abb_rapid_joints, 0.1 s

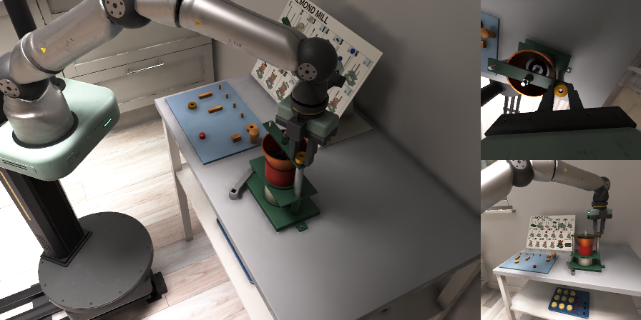R joints -9 51 -17 53 13 77 104, 716 22 206, 0 0 -100, 95 -32 0, 25. Torso joints 492. Camera 821 -591 806, -26 66 -71, 93 36 -1
MoveAbsJ [-9.1,51.2,-16.7,52.9,13.5,77.4,104.4], vmax, fine, tool0;
g_MoveTo 25.3;
Set_torso [491.6];

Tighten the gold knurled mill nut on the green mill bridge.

MoveAbsJ [-11.4,52.0,-22.1,52.7,17.4,78.0,129.8], vmax, fine, tool0;
g_MoveTo 0.0;
